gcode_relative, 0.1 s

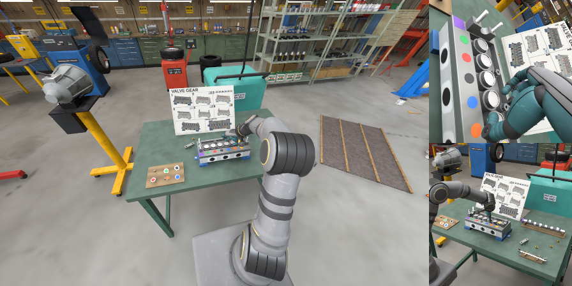R 540 -80 110, 11 -9 -99, 78 62 3, 22, tips 14 16 90, 14 63 91, 5 37 62. Base. Camera 19 138 653, 70 -18 -70, -24 -97 0

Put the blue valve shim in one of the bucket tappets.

G91 G1 X-7.2 Y21.5 Z0.3 A-0.4 B-0.8 C4.3 S21.6
